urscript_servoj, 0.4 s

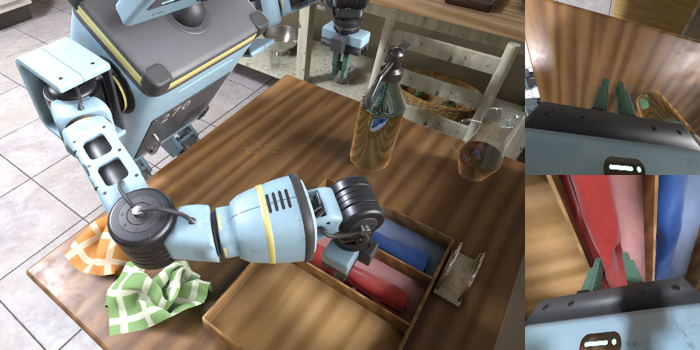R joints 118 23 -80 72 88 -88 -134, 628 -114 795, 0 16 -99, -3 99 16, 34. L joints 140 81 -85 138 -73 102 -31, 342 336 899, 0 1 -100, 100 0 0, 14. Torso joints 279. Base. Camera 751 -529 1446, -43 56 -71, 79 61 0
servoj([2.0582, 0.4025, -1.4004, 1.2573, 1.5301, -1.5298, -2.3303]) # right
rq_move(176) # right
servoj([2.4380, 1.4159, -1.4752, 2.4099, -1.2802, 1.7782, -0.5443]) # left
rq_move(223) # left
set_torso([0.279])
set_base([0.000, 0.000, 0.0000])

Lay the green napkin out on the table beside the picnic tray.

servoj([2.1065, 0.4211, -1.3658, 1.2763, 1.5579, -1.5943, -2.3184]) # right
